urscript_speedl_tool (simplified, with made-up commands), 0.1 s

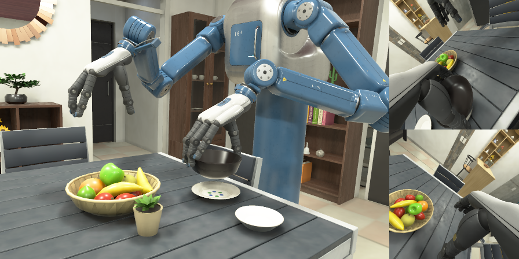R -266 93 895, 0 100 0, -78 0 -62, 136, tips 21 -15 175, 30 148 177, 6 149 178, -18 150 173, -40 147 146. L 65 217 856, 0 100 2, 94 -1 35, 136, tips 22 15 175, 30 -151 174, 6 -149 178, -18 -151 172, -40 -145 147. Camera 1061, 1 16 99, 100 -4 0

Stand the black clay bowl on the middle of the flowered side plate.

right: speedl(in_tool([0.000, 0.000, 0.000, 0.00, 0.00, 0.00]), a=5)
right: rq_move(0)
right: set_thumb([0.000, 0.000, 0.000])
right: set_index([0.000, 0.000, 0.000])
right: set_middle([0.000, 0.000, 0.000])
right: set_ring([0.000, 0.000, 0.000])
right: set_little([0.000, 0.000, 0.000])
left: speedl(in_tool([-0.067, -0.007, 0.000, 0.00, 0.01, -0.14]), a=5)
left: rq_move(15)
left: set_thumb([0.000, 0.000, 0.000])
left: set_index([0.000, 0.000, 0.000])
left: set_middle([0.000, 0.000, 0.000])
left: set_ring([0.000, 0.000, 0.000])
left: set_little([0.000, 0.000, 0.000])
